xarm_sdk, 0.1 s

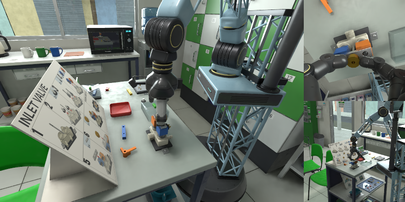R 426 394 102, 0 0 -100, 4 -100 0, 20, tips 0 -24 158, 30 117 163, 0 18 159, -30 118 163. Camera 445 834 427, 2 -86 -50, -100 -4 2
arm.set_servo_cartesian([426.3, 394.4, 102.0, 179.8, 0.3, 2.1])
arm.set_gripper_position(109)
arm.move_thumb(0.0, -24.4, 157.5)
arm.move_index(30.3, 117.0, 162.9)
arm.move_middle(0.0, 18.5, 158.7)
arm.move_ring(-30.3, 118.1, 162.9)

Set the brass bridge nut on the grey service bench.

arm.set_servo_cartesian([427.0, 394.4, 102.2, 179.8, 0.3, 24.6])
arm.set_gripper_position(26)
arm.move_thumb(0.0, -18.8, 155.5)
arm.move_index(30.3, 109.1, 168.3)
arm.move_middle(0.0, 13.0, 156.0)
arm.move_ring(-30.3, 109.9, 169.0)
